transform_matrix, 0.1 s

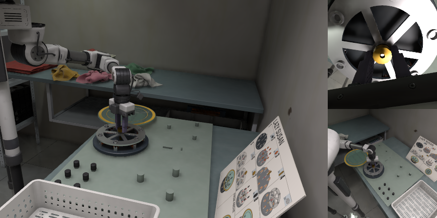R 515 -258 83, 0 0 -100, 21 -98 0, 31. Base. Camera 39 -1178 579, 56 74 -36, 81 -58 7
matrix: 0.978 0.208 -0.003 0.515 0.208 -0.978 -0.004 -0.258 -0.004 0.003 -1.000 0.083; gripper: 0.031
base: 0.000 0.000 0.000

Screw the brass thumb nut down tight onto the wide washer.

matrix: 0.961 -0.276 0.001 0.516 -0.276 -0.961 -0.008 -0.258 0.003 0.008 -1.000 0.083; gripper: 0.000
